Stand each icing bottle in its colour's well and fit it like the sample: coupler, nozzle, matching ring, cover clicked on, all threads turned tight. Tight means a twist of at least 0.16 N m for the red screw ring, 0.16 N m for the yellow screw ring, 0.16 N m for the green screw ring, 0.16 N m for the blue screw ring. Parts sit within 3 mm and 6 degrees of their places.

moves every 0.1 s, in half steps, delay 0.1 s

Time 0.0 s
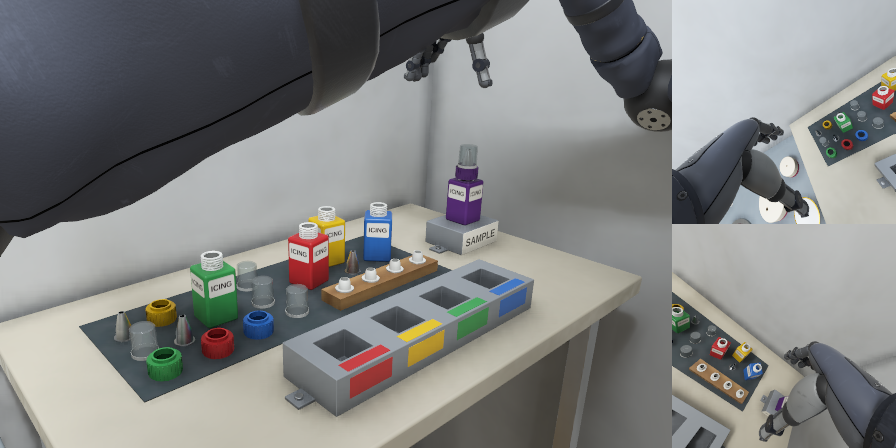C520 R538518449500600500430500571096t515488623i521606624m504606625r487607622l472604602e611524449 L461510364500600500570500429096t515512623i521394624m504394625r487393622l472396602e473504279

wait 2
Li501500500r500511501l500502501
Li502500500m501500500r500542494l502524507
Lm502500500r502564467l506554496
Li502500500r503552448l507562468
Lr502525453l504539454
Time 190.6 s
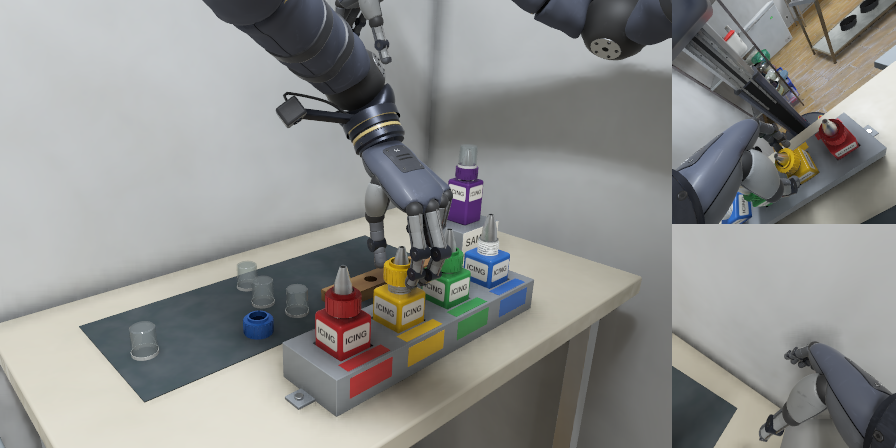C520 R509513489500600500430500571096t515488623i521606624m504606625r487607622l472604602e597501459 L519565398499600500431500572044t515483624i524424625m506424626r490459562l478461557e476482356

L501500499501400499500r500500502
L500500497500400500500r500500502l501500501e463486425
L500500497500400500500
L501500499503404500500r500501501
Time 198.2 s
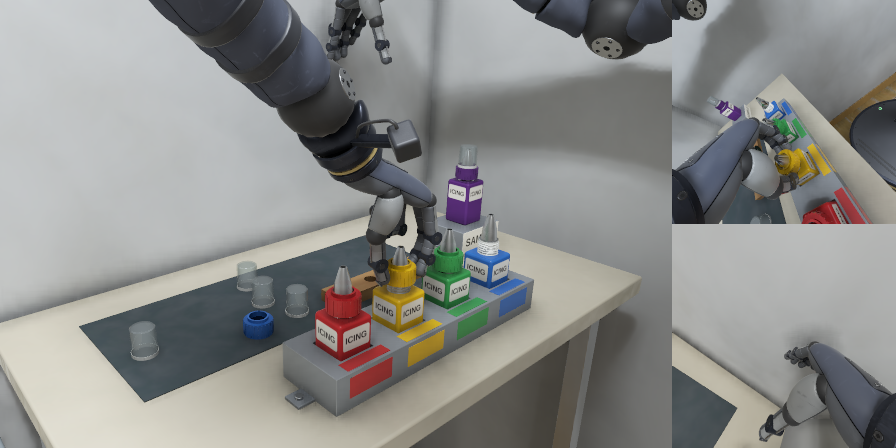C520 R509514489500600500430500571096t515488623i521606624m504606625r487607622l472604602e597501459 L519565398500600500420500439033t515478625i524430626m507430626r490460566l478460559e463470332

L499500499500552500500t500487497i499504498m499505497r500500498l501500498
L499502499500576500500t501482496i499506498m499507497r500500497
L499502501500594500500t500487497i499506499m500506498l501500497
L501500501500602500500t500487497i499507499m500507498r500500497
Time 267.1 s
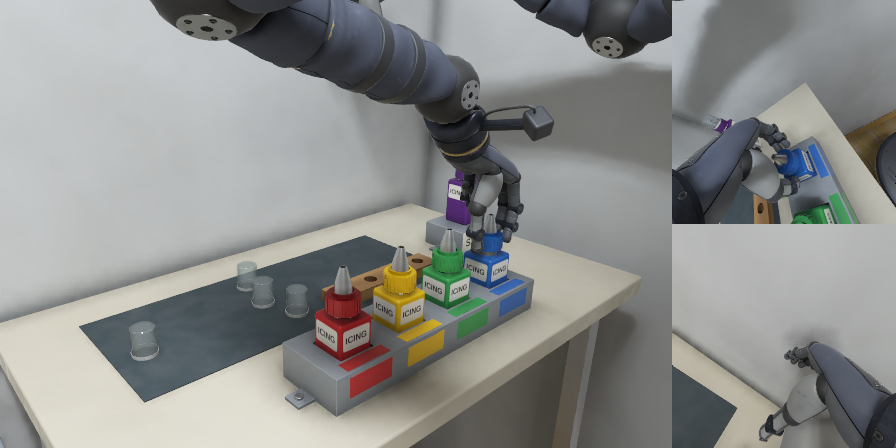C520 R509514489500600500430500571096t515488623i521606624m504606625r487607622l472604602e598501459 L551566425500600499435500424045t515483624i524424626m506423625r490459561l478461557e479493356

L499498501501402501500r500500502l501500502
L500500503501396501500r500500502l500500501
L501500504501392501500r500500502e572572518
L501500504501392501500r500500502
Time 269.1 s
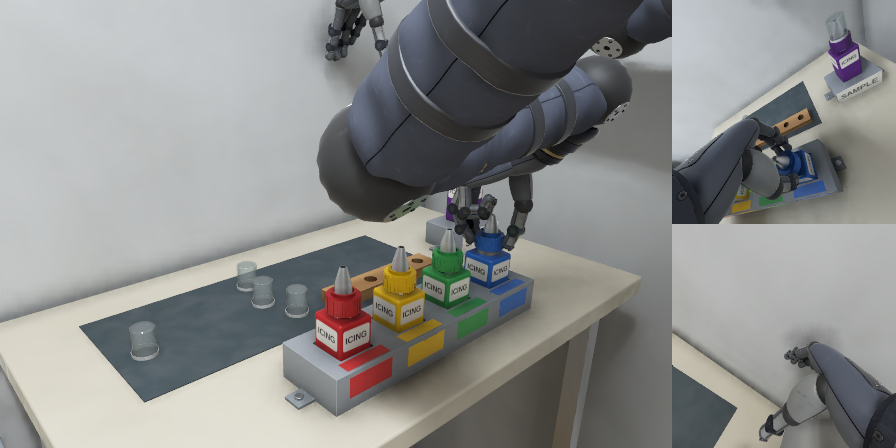C520 R509514489500600500430500571096t515488623i521606624m504606625r487607622l472604602e598501459 L551566426499600500576501435033t515479625i524431626m506431626r490460566l478461560e508525359

L497500497499600499500t501485497i499507498m500506498l501500497e410450469
L500500497500602500500t500485497i499509498m500507498r500500497l501500497
L500500497500602500500t500483496i499510498m500508497r500500497
L499500499499602499500t500483495l500500498e438424490
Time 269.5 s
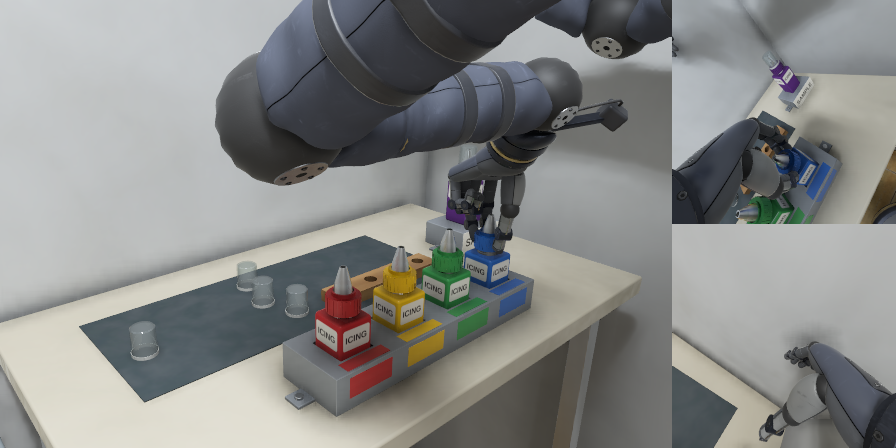C520 R509514489500600500430500571096t515488623i521606624m504606625r487607622l472604602e598501459 L551566426499600500514500401030t516476624i524431625m506431625r490460563l479461556e490515353

L499502499499598499500i498511497r500500497l500500498
L499502499500588497500l500500498
L497500500500578497500
L497500500499566499500r500499498l500499498
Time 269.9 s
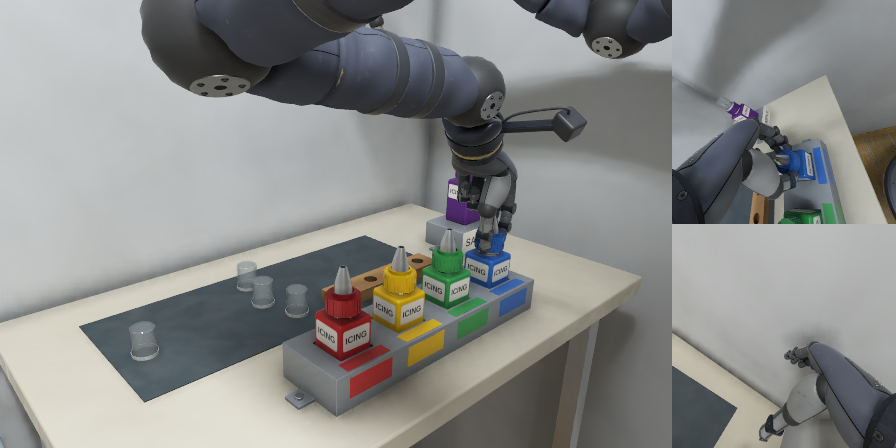C520 R509514489500600500430500571096t515488623i521606624m504606625r487607622l472604602e598501459 L551566425499600500445500417030t516476624i524432626m506431625r490460559l479460554e480498354

L497500500500560500500
L497500500500560500500
L497500500499566501500t500483496r499499499l500499499
L500500500499556499500
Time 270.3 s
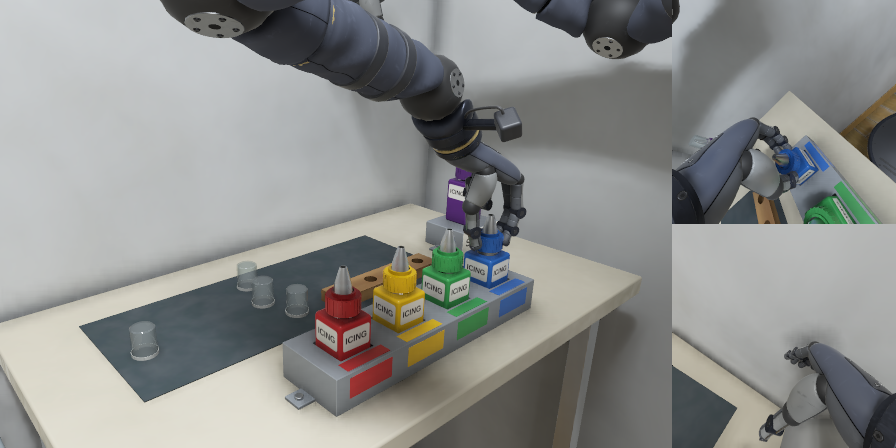C520 R509514489500600500430500571096t515488623i521606624m504606625r487607622l472604602e598501459 L551566426499600501413500451030t516476624i524432625m506431625r491459557l479460552e481491358

L500500500499530499500
Li499510498r500499499l500499499
hold
hold
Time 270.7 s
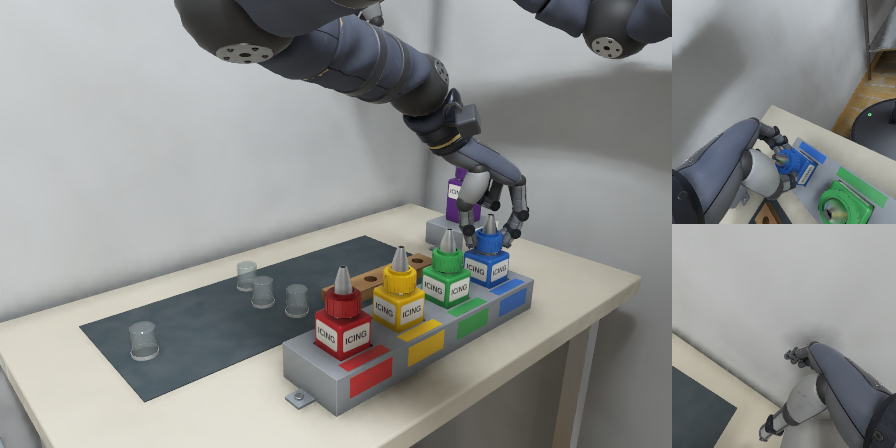C520 R509514489500600500430500571096t515488623i521606624m504606625r487607622l472604602e598501459 L551566426500600500403500476030t515476624i524432625m506431625r490458557l478458551e484495360

hold
L500500500500498500500t500491498i499505499m500504499
L500500500500496500500t501500500i499500500m500501500
L499500499500494500500t500502500i500498500m500498500
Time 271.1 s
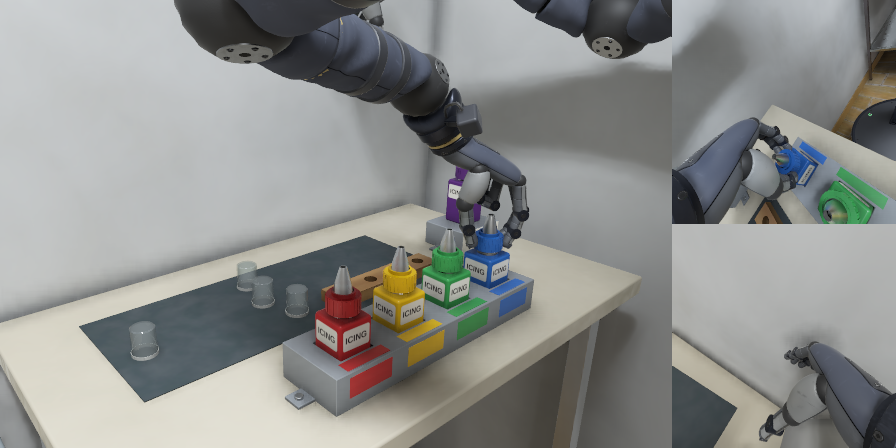C520 R509514489500600500430500571096t515488623i521606624m504606625r487607622l472604602e598501459 L551566426500600500403500474030t515476624i524432626m506431625r490458556l478458551e484495360

L499500499501488501500t500503500i500497500m500497500
L499500499501468501500t500503500i500496500m500496500
L500500500500450500500t500505500i500492500m500494500r500501502l500501502
L500500500500444500500t500503500i500494500r500503503
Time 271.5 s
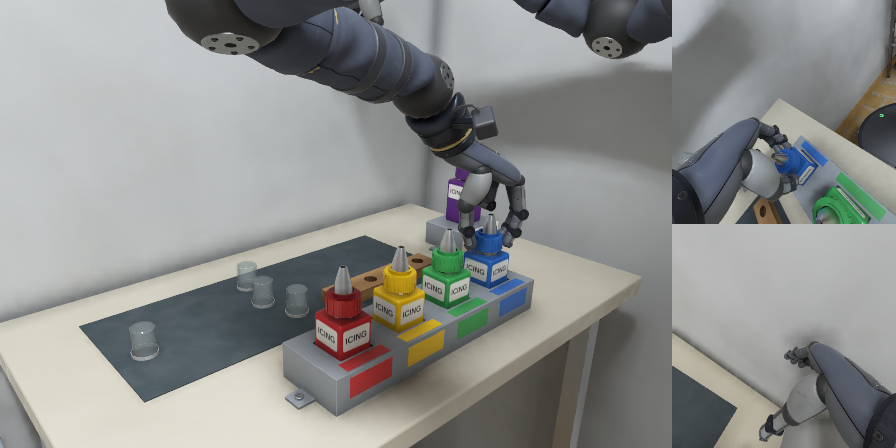C520 R509514489500600500430500571096t515488623i521606624m504606625r487607622l472604602e598501459 L551566426499600500409500458038t515480624i524428626m506427625r490458556l478458551e482493359

L501500499500444500500t500502500i500497499m500498500r500502506l501502505
L503498497500444500500r500501504l500501503e491516481
L504498499500438500500r500500503l501502505e497560467
L501500499500424500500r500500502l501501504e511598456
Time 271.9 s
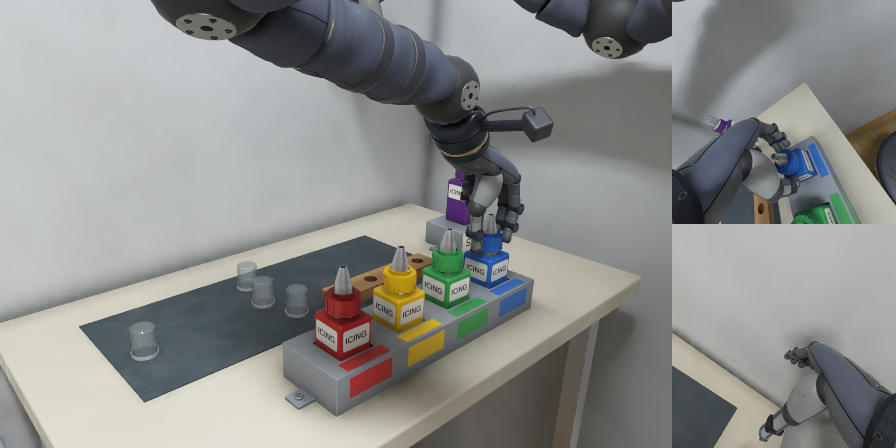C520 R509514489500600500430500571096t515488623i521606624m504606625r487607622l472604602e598501459 L551566425499600500435499424044t515482624i524424625m506424625r490460561l478460555e479491357

L499500501500412500500r500500502l501501504
L497500503501400501500r500500502
L501498504501394501500r500500502
L503500503501392501500r500500502e576568522
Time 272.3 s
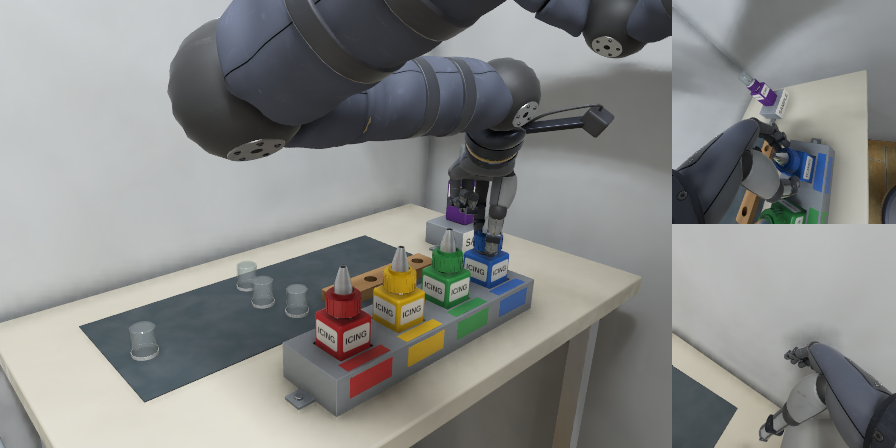C520 R509513489500600500430500571096t515488623i521606624m504606625r487607622l472604602e598501459 L551566425500600500497500400044t515483624i524424625m506424625r490460564l479461559e485511350

L501500501500392503500
L501500501499392501500e595546540
L501500499499398501500e592528543
L501500499500434503500
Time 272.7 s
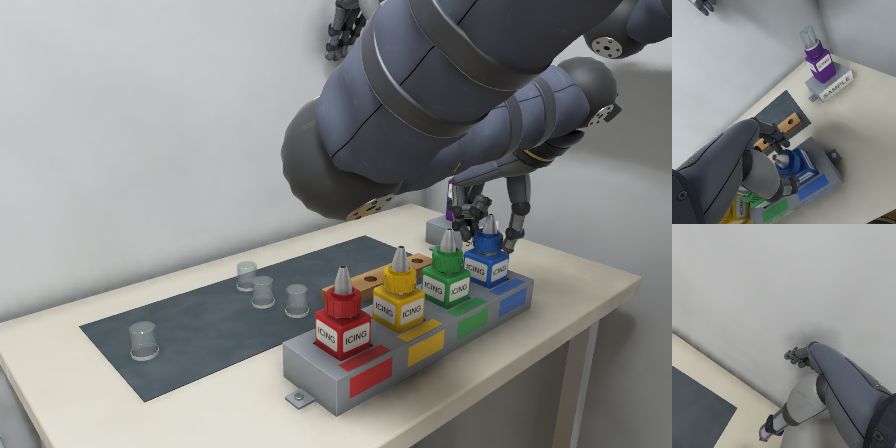C520 R509514489500600500430500571096t515488623i521606624m504606625r487607622l472604602e598501459 L551566426501600500570499428044t515483624i524424625m506424625r490460565l479461560e503524356

L501500499500474503500
hold
hold
L500500500499502501500t500497500i499503500m501503500
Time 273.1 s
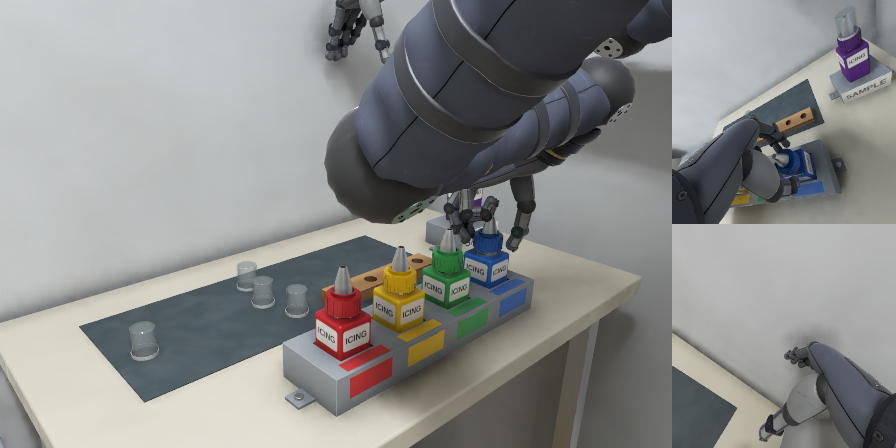C520 R509514489500600500430500571096t515488623i521606624m504606625r487607622l472604602e598501459 L551566426500600500583500444044t515483624i524424625m506424625r490460566l479461560e511526359

L500500500499504501500t500495500i499504500m501505500
Li500504500m500505500
L500500500t500496500i500504500m500505500
L500500500499504499500t500496500i500504500m500505500
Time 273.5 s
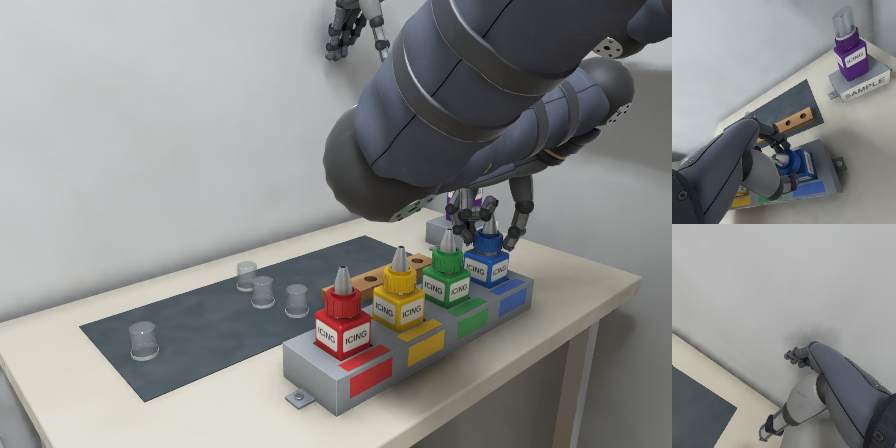C520 R509514489500600500430500571096t515488623i521606624m504606625r487607622l472604602e598501459 L551566426499600500582501443036t515478624i524427625m506428625r490460566l479461560e510525360

L500500500499514499500m500501500
L500500500500548500500t499500500i500499500m500501500e451482486
L501502499500584500500t500493499i500502500m500503499l500500499
L499500499500600500500t501486497i499505499m500507498r500500497l500500497e409456467
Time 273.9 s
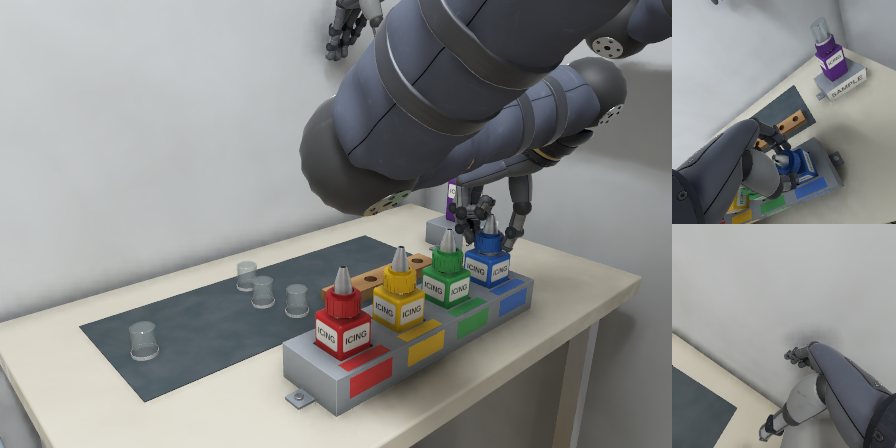C520 R510514489500600500430500571096t515488623i521606624m504606625r487607622l472604602e598501459 L551566426499600499565500424034t515478625i524429625m506430626r490460566l479461560e506524358

L497500497500602497500t501481495i499508498m500510496l501500497
L499500499500602497500r500500497e419438472
L499500499500602500500t499482495i499509498m499511496r500500497l501499497
L499500499500600500500
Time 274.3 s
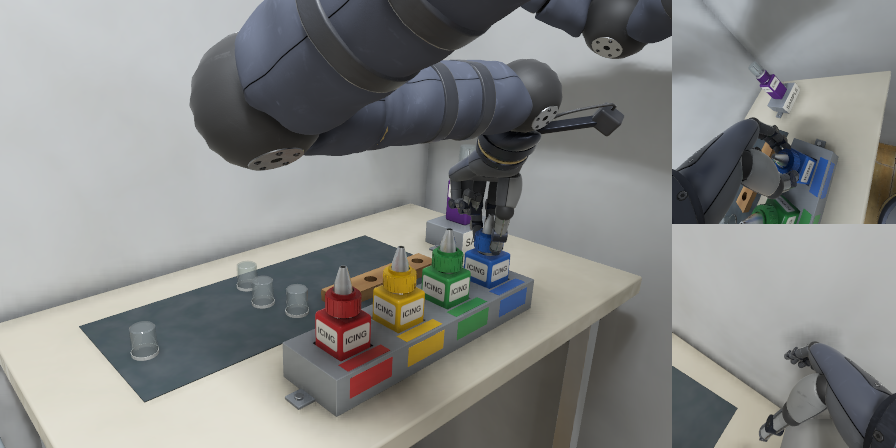C520 R509514489500600500430500571096t515488623i521606624m504606625r487607622l472604602e598501459 L551567426499600500494500400030t517475624i523430625m506430625r490460562l479461557e488513352

L499500499499596499500r500500497e463412516
L499500499500584497500m500511497r500500497l500500498
L497500500500570497500
L499498501499562499500t499483496r500499498l500500498
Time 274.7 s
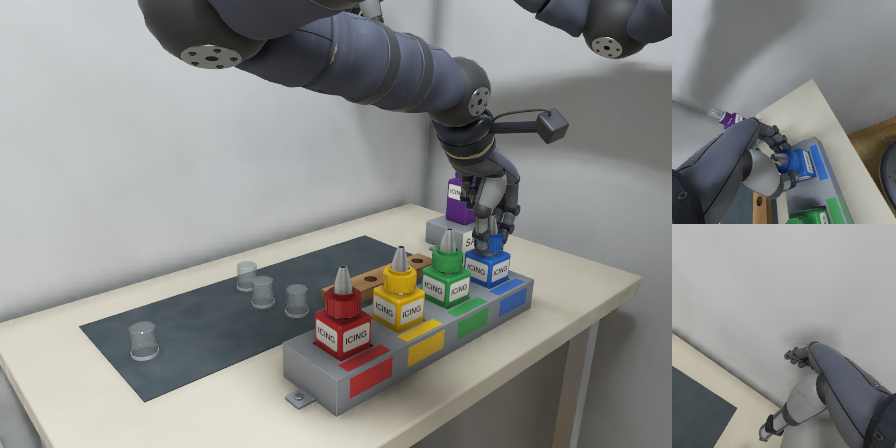C520 R509514489500600500430500571096t515488623i521606624m504606625r487607622l472604602e598501459 L551567425499600500434500425030t516475624i523431625m506430625r490460559l479460554e480496355

L499500501500560500500
L497500500500564500500
L497500500499564499500t498482495i500508498r499499499l500499499
L500500500499542499500
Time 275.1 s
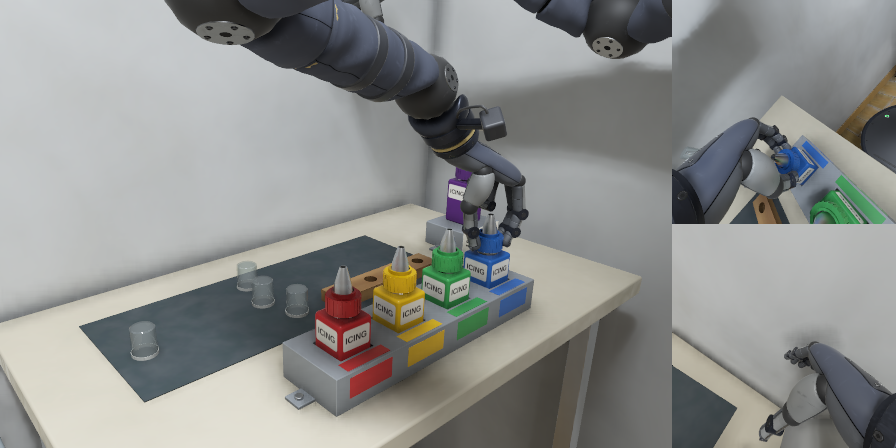C520 R509514489500600500430500571096t515488623i521606624m504606625r487607622l472604602e598501459 L551566426499600500407499463030t516476624i523431625m506431625r490459558l479460552e482492359

L500500500500516500500t498484496i500507499m500510497
Lt499488497i499504499m500508497r500499499l500499499
hold
Lt499491498i499504499m500506498
